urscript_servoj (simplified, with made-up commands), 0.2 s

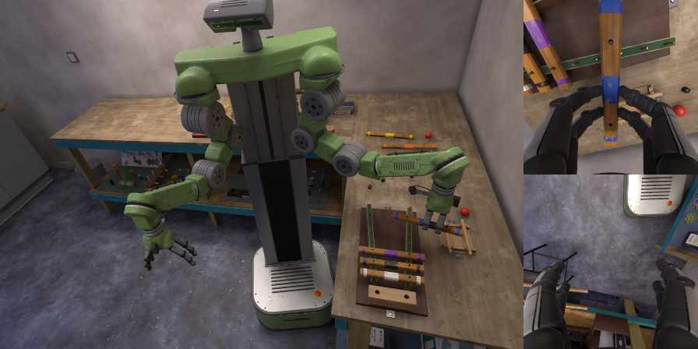R joints 28 -36 92 62 105 165 -13, 387 -361 144, 0 0 -100, 0 100 0, 126, tips 18 -74 147, 18 74 147, -18 74 147, -18 -74 147. L joints 49 -22 83 53 118 150 34, 339 499 115, 0 1 -100, -82 57 0, 18, tips 18 17 147, 18 -18 146, -18 -17 146, -18 18 146. Torso joints 737. Base. Camera 1013 55 955, -78 -8 -62, 2 99 -15
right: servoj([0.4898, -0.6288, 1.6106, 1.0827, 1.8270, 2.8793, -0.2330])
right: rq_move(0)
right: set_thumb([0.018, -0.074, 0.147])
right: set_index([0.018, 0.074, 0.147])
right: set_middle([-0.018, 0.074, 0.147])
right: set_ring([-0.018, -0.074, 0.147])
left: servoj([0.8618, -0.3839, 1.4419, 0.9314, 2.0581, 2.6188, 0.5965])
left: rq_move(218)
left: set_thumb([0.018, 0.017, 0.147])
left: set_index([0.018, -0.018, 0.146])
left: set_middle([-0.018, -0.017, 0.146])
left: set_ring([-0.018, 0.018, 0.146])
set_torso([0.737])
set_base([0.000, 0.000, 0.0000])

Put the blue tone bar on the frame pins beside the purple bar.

right: servoj([0.4903, -0.6314, 1.6174, 1.0788, 1.8273, 2.8802, -0.2337])
left: servoj([0.7834, -0.4618, 1.4462, 1.0275, 2.0059, 2.6887, 0.8296])
left: rq_move(248)
left: set_thumb([0.018, 0.000, 0.140])
left: set_index([0.018, 0.006, 0.136])
left: set_middle([-0.018, 0.007, 0.136])
left: set_ring([-0.018, -0.004, 0.137])
